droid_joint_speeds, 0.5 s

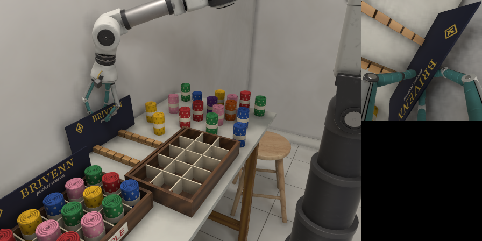R joints 79 3 -101 39 -98 62 -139, 724 44 105, 25 1 -97, 97 1 25, 25, tips 0 -19 199, 17 9 199, -17 9 200. Torso joints 492. Base. Camera 28 640 531, 48 -75 -46, -85 -53 -2

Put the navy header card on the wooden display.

[0.00, 0.00, 0.00, 0.00, 0.00, 0.00, 0.00, 0.95, 0.000, 0.019, 0.000, -0.016, -0.008, -0.001, 0.016, -0.010, 0.000, 0.000, 0.000, 0.000, 0.000]
